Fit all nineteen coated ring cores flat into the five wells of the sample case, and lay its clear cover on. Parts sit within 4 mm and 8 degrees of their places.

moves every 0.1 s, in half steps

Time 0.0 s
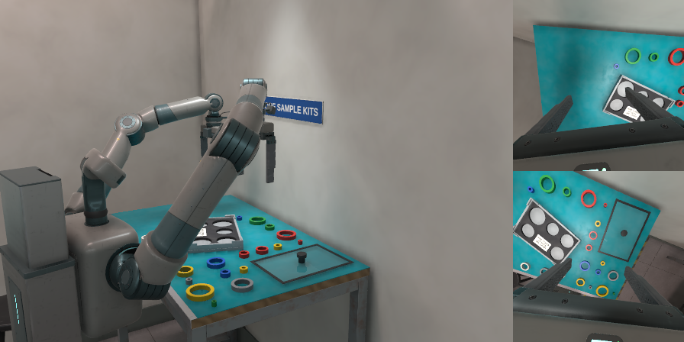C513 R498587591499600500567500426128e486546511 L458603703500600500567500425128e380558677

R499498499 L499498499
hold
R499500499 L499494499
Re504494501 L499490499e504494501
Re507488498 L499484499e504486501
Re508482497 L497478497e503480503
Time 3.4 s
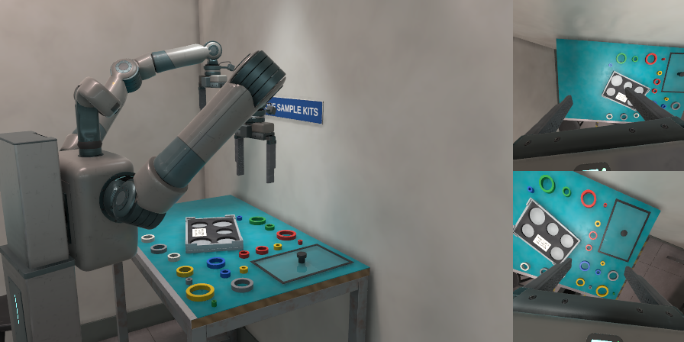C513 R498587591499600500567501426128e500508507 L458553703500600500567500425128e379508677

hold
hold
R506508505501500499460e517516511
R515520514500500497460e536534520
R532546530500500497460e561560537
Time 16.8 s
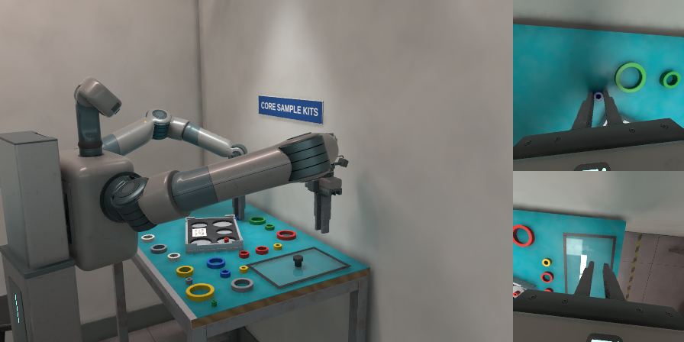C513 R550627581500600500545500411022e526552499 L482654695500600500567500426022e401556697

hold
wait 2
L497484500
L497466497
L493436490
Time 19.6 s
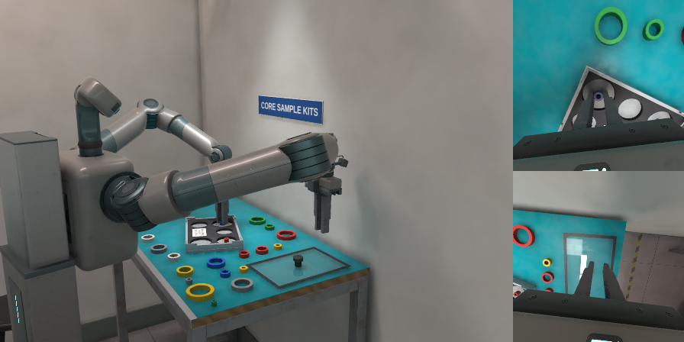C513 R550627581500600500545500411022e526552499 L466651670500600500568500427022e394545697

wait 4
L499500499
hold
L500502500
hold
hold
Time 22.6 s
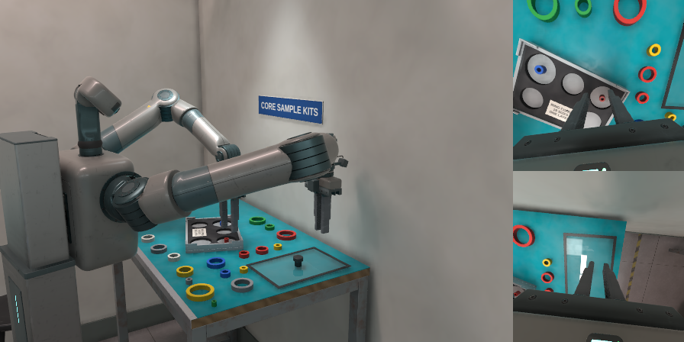C513 R550627581500600500545500411022e526551499 L476643628500600501568501427046e415535676

L529500359e574498405
L526500359
L526498359
L528498360
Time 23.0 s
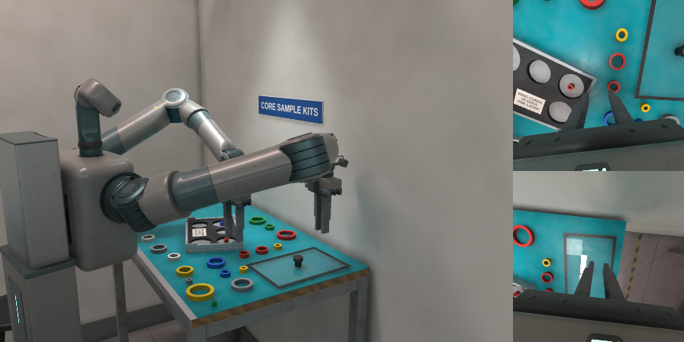C513 R550627581500600500545500411022e526552499 L481643605500600501568501427046e427535660

L529498359e562512394
L529500359e557514390
L528500363
L526504374
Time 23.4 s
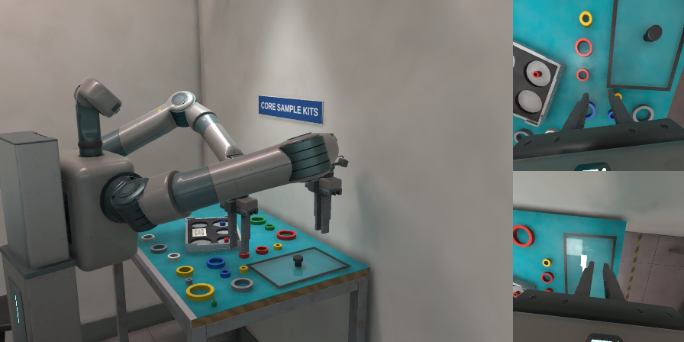C513 R550627581500600500545500411022e526551499 L486643583500600501568501427046e436536642

L523508401e541538429
L517514431e535548459
L511514461e525544485
L506514484
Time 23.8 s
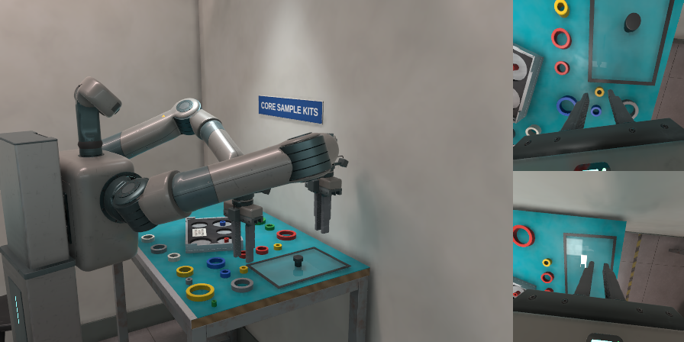C513 R550627581500600500545500411022e526551499 L489646572500600501568501427046e442542633

hold
hold
hold
hold
L496510499
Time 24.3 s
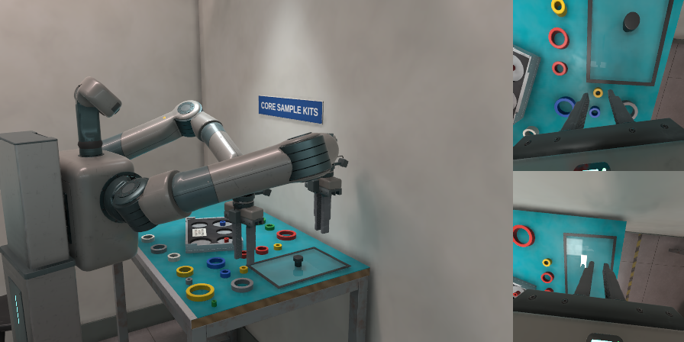C513 R550627581500600500545500411022e526551499 L490646571500600500568500426046e443544633

L496520499e510530507
L496530499e513540509
L496532499e515546511
L496528499
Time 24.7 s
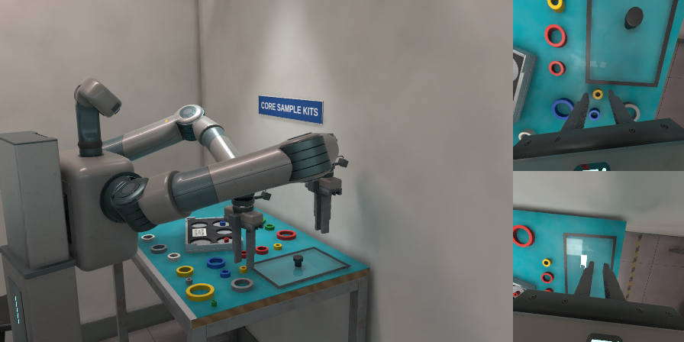C513 R550627581500600500545500411022e526551499 L490650571500600500568500427046e444548635

L496520499
hold
L499504499
hold
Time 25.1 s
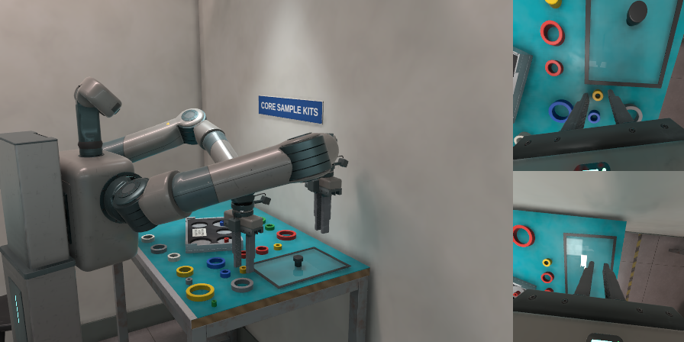C513 R550627581500600500545500411022e526551499 L489653571500600500568500427046e445551635

L497500500500500500467
L497498500
hold
hold
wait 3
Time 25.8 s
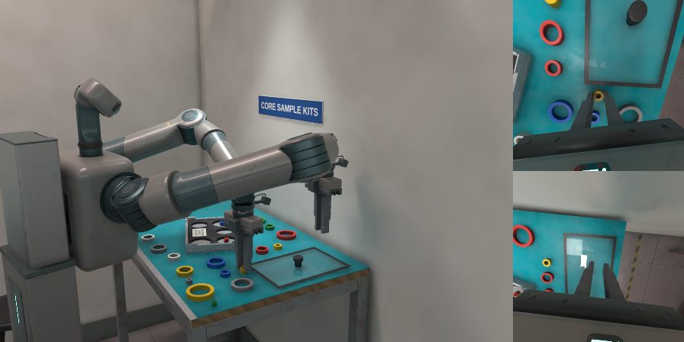C513 R550627581500600500545500411022e526551499 L489653571500600500568500427025e445551635

hold
hold
L497496500
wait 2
L497484500
L497466503
L493436513
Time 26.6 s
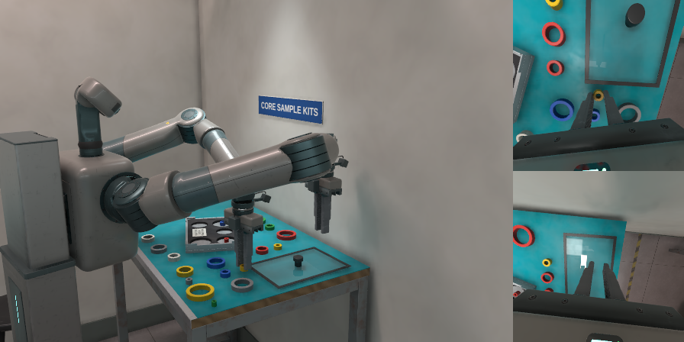C513 R550627581500600500545500411022e526551499 L489651571500600500568500426025e445550635

L489414530
L480422566
L471444603e453462590
L463472632e445474610
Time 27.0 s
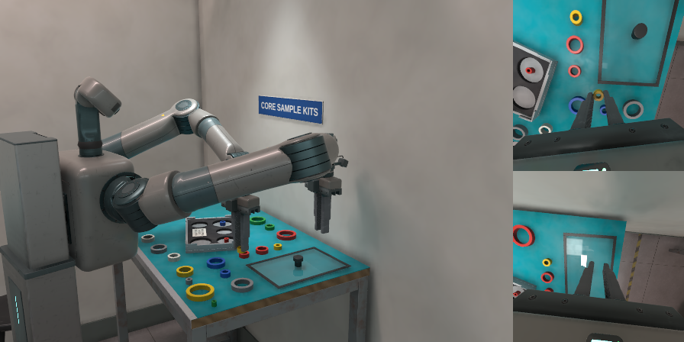C513 R550627581500600500545500411022e526551499 L487639582500600500568500426025e439543643

L460486645
L458494649
L458498649
L457498648e427502609
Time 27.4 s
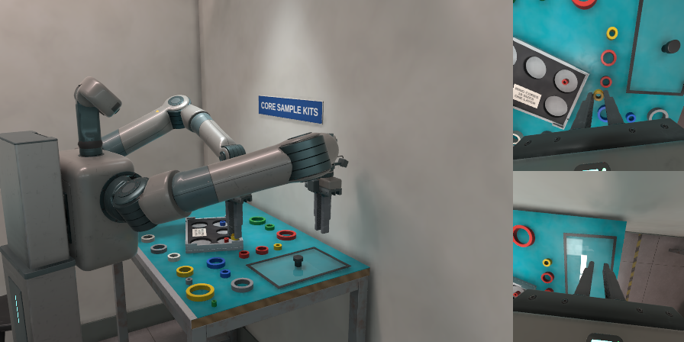C513 R550627581500600500545500411022e526551499 L480639605500600500568500426025e429541663

L457498648e421502604
L458498649e418504598
L460498648
L460502645
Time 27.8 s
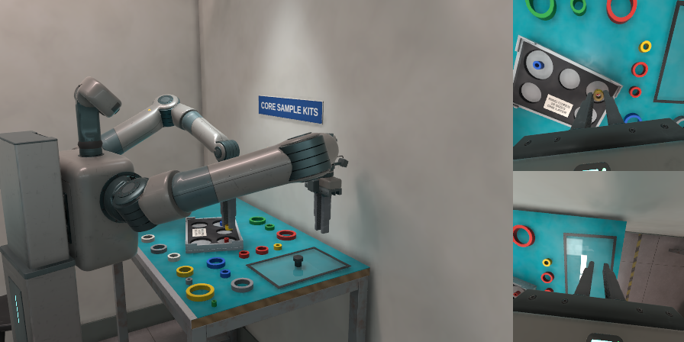C513 R550627581500600500545500411022e526551499 L474638629500600500568500426025e415541679

L462508636
L467518610
L477524579
L486524544e481516521
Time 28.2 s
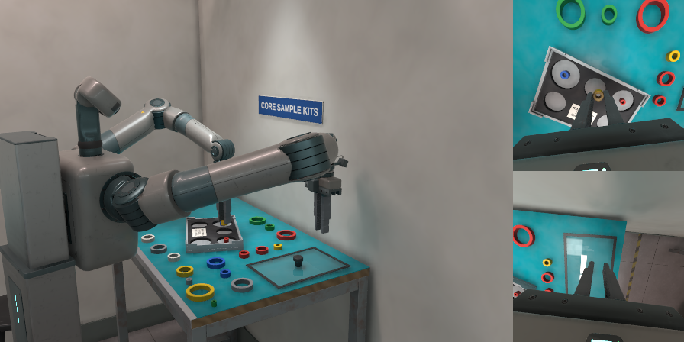C513 R550627581500600500545500411022e526552499 L470641646500600500568500426025e404545691

L494518522
L496510507
hold
hold
hold
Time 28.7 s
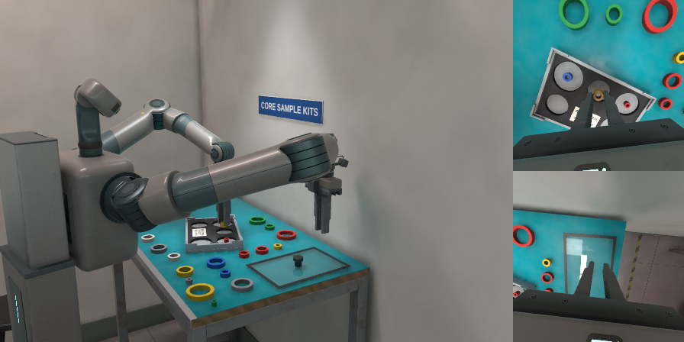C513 R550627581500600500545500411022e526552499 L469643648500600500568500426025e403546692

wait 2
L499508499
L499518499
L499530499
L497532500
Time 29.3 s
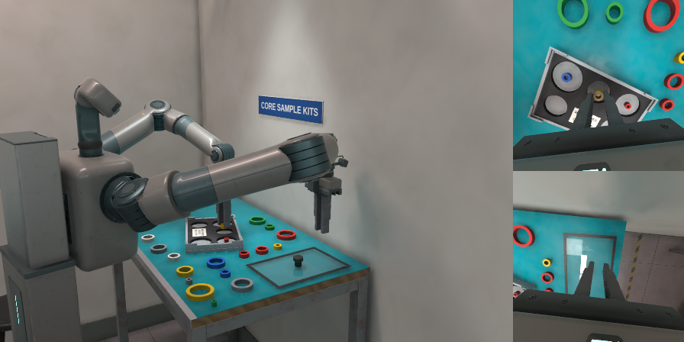C513 R550627581500600500545500411022e526552499 L469646648500600500568500427025e404547692

L497530500
L497522500
hold
hold
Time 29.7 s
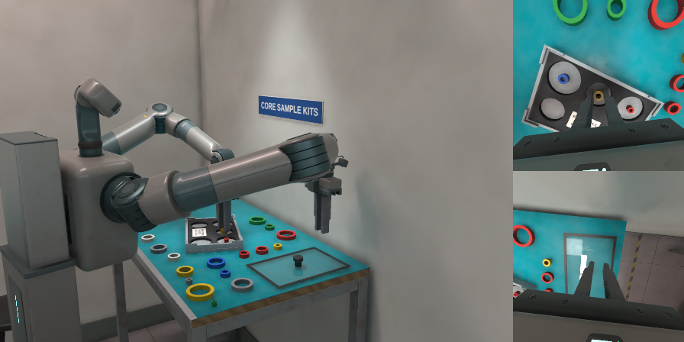C513 R550627581500600500545500411022e526552499 L469650648500600500568500427025e405550692

hold
L497500500
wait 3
L497500500500500500510
L497500500500500500506
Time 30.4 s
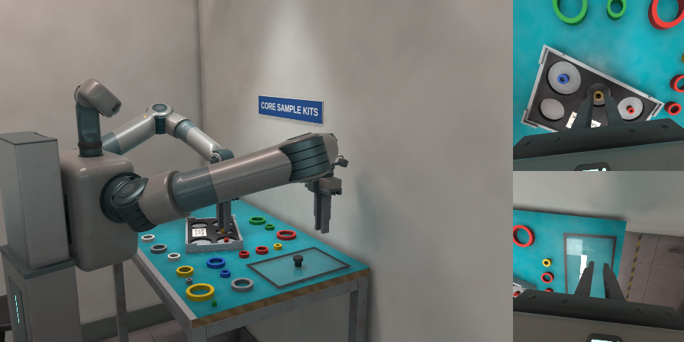C513 R550627581500600500545500411022e526552499 L469650648500600500568500427026e405550693

hold
hold
hold
hold
L499482499
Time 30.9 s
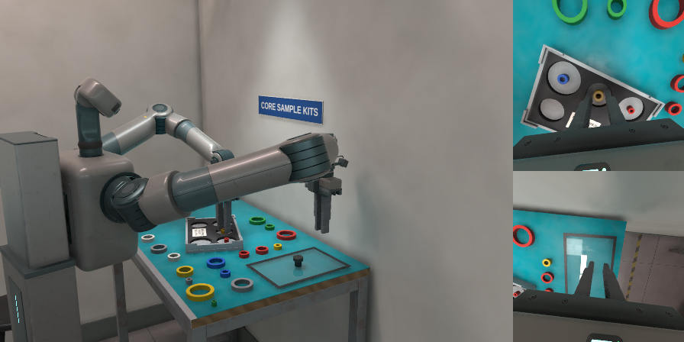C513 R550627581500600500545500411022e526552499 L469651648500600500568500427031e405550693

L498470493
L501456466
L503454432e527466465
L504464395500502500500e550466445
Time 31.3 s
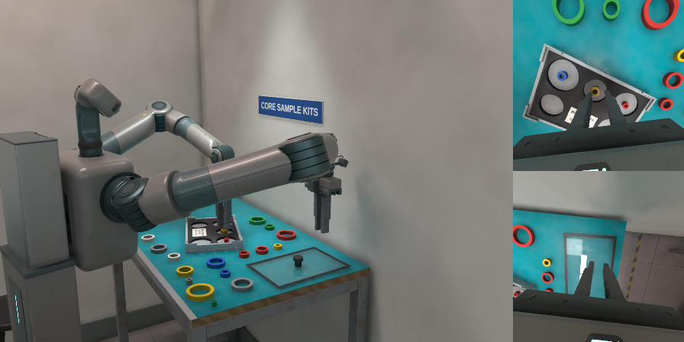C513 R550627581500600500545500411022e526552499 L470646644500600500568500427031e406547690

L506478370500502500522e566472431
L505490355e576482420
L506496351e580488413
L506498351499502499500e578490409
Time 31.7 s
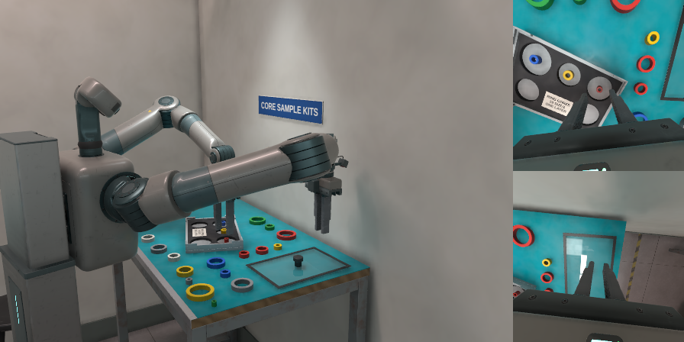C513 R550627581500600500545500411022e526552499 L471643622500600501567501426053e417542678

L505500350
L505500350499502499500
L505498350
L506498351500502500500
